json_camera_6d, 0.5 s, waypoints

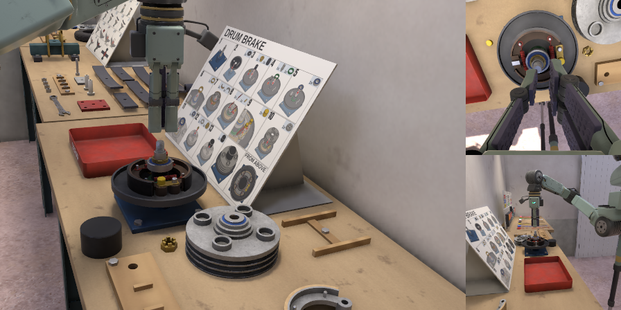R -113 -58 741, -6 93 36, 28 36 -89, 15. Base. Camera 410, 7 -92 -39
{"arm": {"position": [-0.113, -0.058, 0.741], "rotation": [0.959, -0.050, 0.281, 0.279, 0.363, -0.889], "gripper": 0.015}, "base": [0.000, 0.000, 0.000]}

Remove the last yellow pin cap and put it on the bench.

{"arm": {"position": [-0.112, 0.008, 0.730], "rotation": [0.977, -0.017, 0.211, 0.203, 0.368, -0.907], "gripper": 0.015}, "base": [0.000, 0.000, 0.000]}
